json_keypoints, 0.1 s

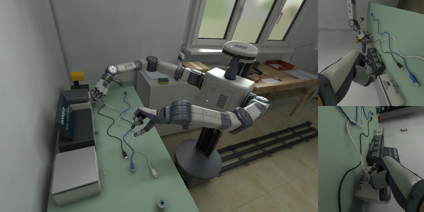R 699 -532 53, 64 -23 -73, 45 88 12, 3, tips 16 34 124, 19 58 126, 7 45 63, -10 43 56, -22 42 51. L 748 -89 170, 64 -30 -71, 42 91 0, 17, tips 15 -25 124, 15 -69 125, 6 -44 74, -10 -40 66, -22 -39 59. Base. Camera 1059 264 638, -64 -51 -58, -68 73 11
{"right": {"points": [621.9, -503.8, 141.1, 693.6, -542.0, 52.1, 704.1, -521.6, 54.8], "thumb": [16.3, 33.5, 124.4], "index": [18.9, 58.4, 126.1], "middle": [6.5, 44.9, 63.1], "ring": [-10.1, 42.8, 55.9], "little": [-22.1, 42.0, 50.7]}, "left": {"points": [671.1, -53.2, 254.9, 755.8, -72.8, 170.2, 740.3, -106.1, 170.3], "thumb": [15.0, -24.6, 124.1], "index": [15.4, -69.1, 125.4], "middle": [6.2, -43.7, 74.3], "ring": [-9.9, -40.1, 65.8], "little": [-21.7, -38.9, 59.3]}, "base": [0.0, 0.0, 0.000]}

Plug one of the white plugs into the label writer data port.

{"right": {"points": [624.5, -505.5, 139.6, 697.0, -542.8, 50.9, 706.1, -525.1, 53.2], "thumb": [16.4, 52.2, 118.1], "index": [19.3, 39.5, 118.4], "middle": [6.5, 44.9, 63.2], "ring": [-9.8, 43.5, 55.2], "little": [-21.7, 42.0, 50.6]}, "left": {"points": [672.2, -53.8, 254.1, 756.8, -73.4, 169.2, 741.4, -106.6, 169.4], "thumb": [14.8, -24.7, 124.1], "index": [15.0, -68.8, 125.5], "middle": [5.8, -43.8, 73.6], "ring": [-10.1, -40.6, 66.0], "little": [-21.1, -38.8, 59.8]}, "base": [0.0, 0.1, 0.000]}
